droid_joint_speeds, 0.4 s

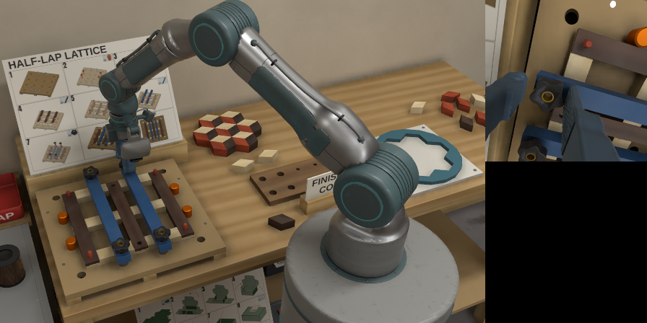R joints -30 55 77 0 48 -60, 605 335 96, 0 0 -100, -100 -1 0, 47. Torso joints 298. Base. Camera -655 604 1077, 72 -34 -60, -41 -91 2

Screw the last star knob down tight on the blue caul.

[0.07, 0.01, -0.01, -0.01, 0.01, -2.25, 0.47, 0.000, 0.000, 0.000, 0.000]
